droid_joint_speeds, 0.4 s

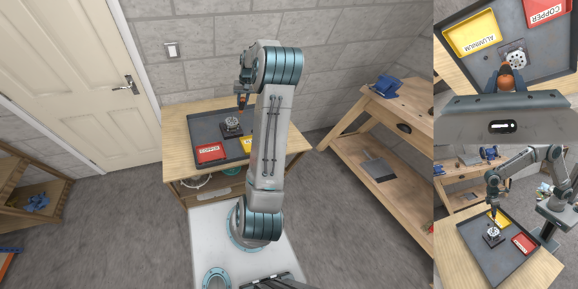R joints 17 35 4 79 -2 66 1, 624 -143 261, 0 0 -100, 23 97 0, 31. Torso joints 553. Base. Camera -4 135 756, 60 -13 -79, -21 -98 0

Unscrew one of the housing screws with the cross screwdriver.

[0.30, 0.02, 0.47, 0.02, -0.30, 0.01, -2.00, 1.00, 0.000, 0.000, 0.000, 0.000]
